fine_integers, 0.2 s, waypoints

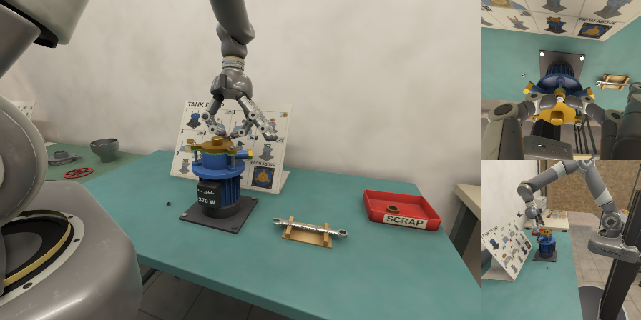R 523 178 201, -24 -10 -97, 42 -91 -1, 13, tips 0 -19 158, 30 121 160, 0 17 160, -30 122 160. Camera 104 -285 371, 66 66 -36, 70 -71 -2
52283,17764,20140,29983,6624,-4018,1331,0,-1921,15784,3034,12145,15979,0,1740,16048,-3034,12182,15955

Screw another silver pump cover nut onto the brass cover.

52290,17780,20027,28371,13163,-4112,1348,0,-1876,15785,3034,12197,15934,0,1751,16040,-3034,12217,15926
